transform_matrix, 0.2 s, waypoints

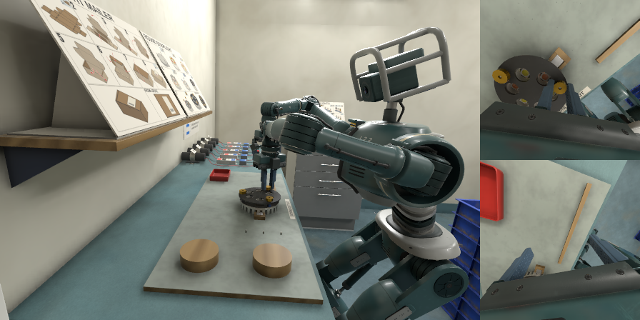R 396 -259 132, 0 0 -100, -87 -50 0, 110. L 396 -49 73, 1 0 -100, -87 -49 -1, 24. Base. Camera 455 828 392, 5 -97 -25, -100 -6 3
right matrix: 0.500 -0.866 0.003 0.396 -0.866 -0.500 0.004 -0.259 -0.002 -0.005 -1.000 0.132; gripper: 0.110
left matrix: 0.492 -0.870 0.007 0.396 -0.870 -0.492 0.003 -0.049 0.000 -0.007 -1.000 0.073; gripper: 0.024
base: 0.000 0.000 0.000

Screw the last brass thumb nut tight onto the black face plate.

left matrix: 0.060 -0.998 0.003 0.396 -0.998 -0.060 0.008 -0.048 -0.007 -0.003 -1.000 0.073; gripper: 0.015
